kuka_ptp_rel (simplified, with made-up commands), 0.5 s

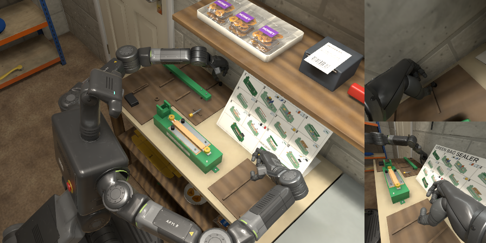R joints 119 65 -101 76 148 -75 -36, 526 -304 946, -28 44 -85, 64 75 18, 21, tips 16 22 106, 17 72 108, 6 43 74, -10 40 66, -22 39 59. L joints 102 30 -84 66 55 -64 50, 751 204 867, 13 2 -99, -98 -12 -13, 16, tips 15 -26 124, 15 -69 126, 6 -44 74, -10 -40 66, -22 -39 60. Torso joints 153. Base. Camera -15 -746 2000, 32 55 -77, 86 -51 0

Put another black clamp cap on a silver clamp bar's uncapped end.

R: PTP_REL {A1 -0.13, A2 -0.32, A3 -0.03, A4 -0.41, A5 0.07, A6 -0.06, A7 -0.10}
R: GRIP(20.4)
L: PTP_REL {A1 -1.76, A2 -1.54, A3 -0.16, A4 -3.20, A5 -1.52, A6 1.27, A7 1.13}
SET_base({forward -0.4, left 0.0, turn_left 0.01})
